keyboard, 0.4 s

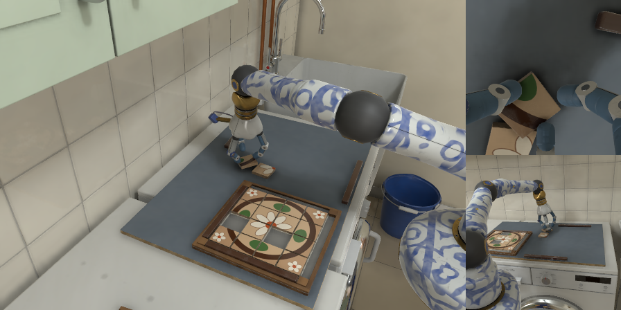R 46 608 930, 3 98 21, 69 -17 70, 39, tips 0 -30 146, 20 11 144, -24 17 146. Base. Camera 651, 1 55 83, 100 -2 0

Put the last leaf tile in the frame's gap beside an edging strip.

> a1 r22 s8 q7 x15
